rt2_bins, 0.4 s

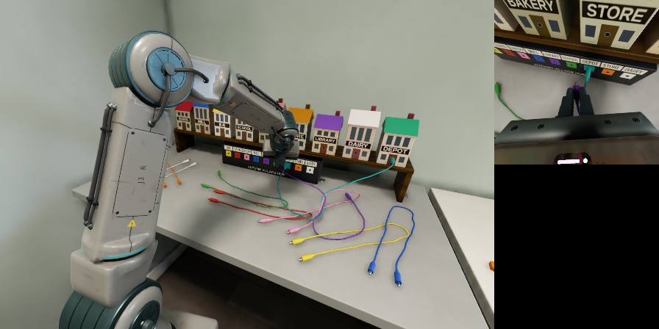R 613 -215 99, 65 5 -76, 7 -100 0, 10. Base. Camera -112 -253 430, 88 19 -43, 21 -98 1

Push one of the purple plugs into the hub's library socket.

0 150 177 107 128 128 86 255 128 128 128
